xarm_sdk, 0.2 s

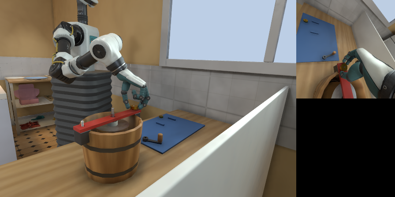R 547 -445 200, -1 0 -100, 85 52 -1, 30, tips 15 24 125, 24 70 125, 6 69 125, -10 40 65, -21 39 59. Base. Camera 763 -989 366, -28 93 -23, 95 30 4
arm.set_servo_cartesian([546.6, -444.7, 199.6, -179.6, 0.0, 121.5])
arm.set_gripper_position(269)
arm.move_thumb(15.1, 24.2, 124.5)
arm.move_index(24.0, 69.9, 125.0)
arm.move_middle(5.9, 69.1, 125.4)
arm.move_ring(-9.9, 40.1, 65.2)
arm.move_little(-21.4, 38.8, 59.5)
base.move(0.0, 0.0, 0.0)

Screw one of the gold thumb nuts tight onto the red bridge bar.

arm.set_servo_cartesian([547.5, -445.0, 198.5, -180.1, -0.1, 136.0])
arm.set_gripper_position(271)
arm.move_thumb(15.0, 24.3, 124.5)
arm.move_index(24.0, 70.0, 125.0)
arm.move_middle(5.9, 69.2, 125.4)
arm.move_ring(-9.9, 40.1, 66.0)
arm.move_little(-20.8, 39.4, 59.7)
base.move(0.0, -0.1, 0.0)
